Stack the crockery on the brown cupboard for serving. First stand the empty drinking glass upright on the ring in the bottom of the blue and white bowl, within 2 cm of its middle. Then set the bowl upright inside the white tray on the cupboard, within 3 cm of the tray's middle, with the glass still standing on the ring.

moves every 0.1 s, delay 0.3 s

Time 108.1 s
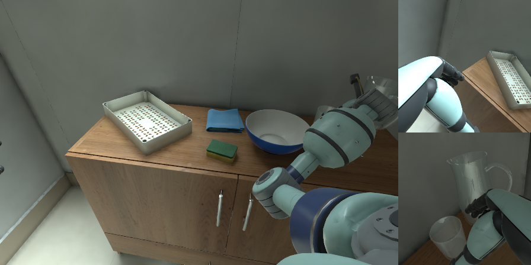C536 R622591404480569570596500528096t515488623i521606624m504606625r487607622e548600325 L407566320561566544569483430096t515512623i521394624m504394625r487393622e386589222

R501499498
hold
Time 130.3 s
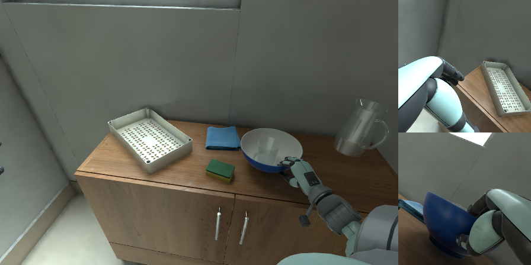C536 R572628374480564574484423561000t517540622i522555623m504554623r488557622e604606242 L407566319561566544569482430096t515512623i521394624m504394625r487393622e386589222

R500492498
hold
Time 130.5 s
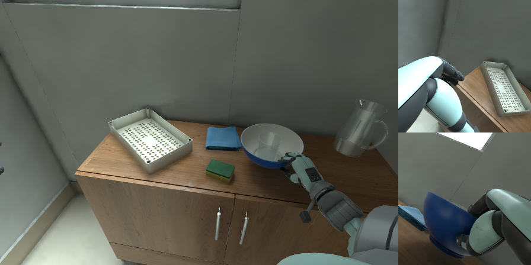C536 R572623374479563575484422561000t517540622i521556623m505554623r487557622e606604243 L407566319561566544569483430096t515512623i521394624m504394625r487393622e386589222

hold
hold
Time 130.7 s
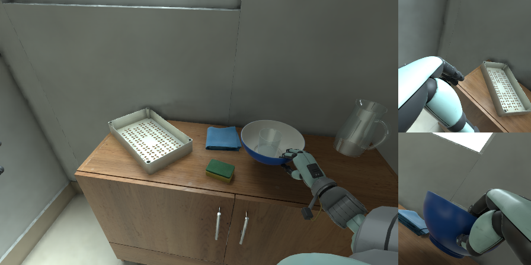C536 R571622374479562576484422560000t516540622i521556623m505554623r487557622e606604242 L407566319561566544569483430096t515512623i521394624m504394625r487393622e386589222

R501496497504500501500
hold
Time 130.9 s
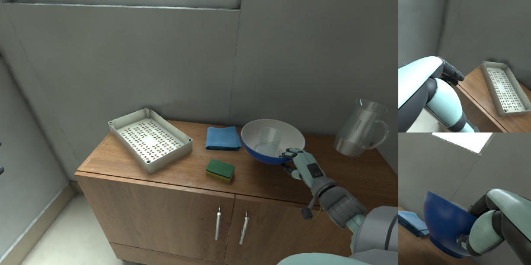C536 R571621374479562576484422560000t516540622i521556623m505554623r487557622e606604242 L407567319561566544569483430096t515512623i521394624m504394625r487393622e386589222

R498494499504499501500i499488496m500496498r501495498
R494492501504498501500
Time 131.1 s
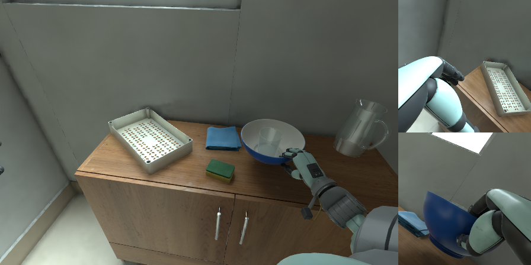C536 R571621374479562576484421560000t516540622i521556623m505554623r487557622e605604242 L407566319561566544569483430096t515512623i521394624m504394625r487393622e386589222

R488488504504497501500
R483486506503496501500
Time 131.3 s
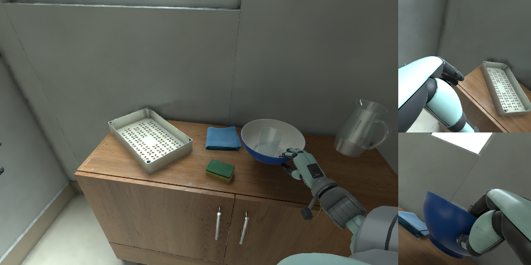C536 R571621375479561576484421559000t516540622i521556623m505554623r488557622e605604242 L407566319561566544569483430096t515512623i521394624m504394625r487393622e386589222

R477483508503495501500
R473480509503494501500
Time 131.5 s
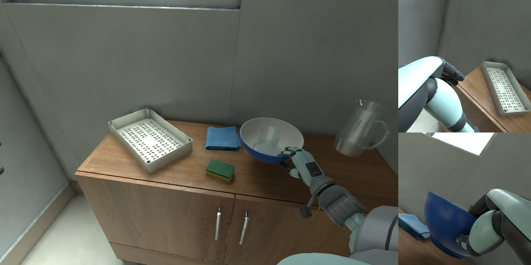C536 R569620375478561576483421559000t517540622i521556624m505554623r488556622e606604243 L407566319561566544569483430096t515512623i521394624m504394625r487393622e386589222

R469478512503492501500
R466478514503492501500
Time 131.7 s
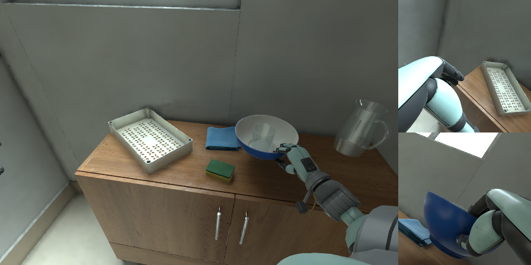C536 R564617378474561575481421558000t516540622i521556624m505554623r488556622e608603248 L407566319561566544569483430096t515512623i521394624m504394625r487393622e386589222

R463482515502492501500
R462485515503492501500
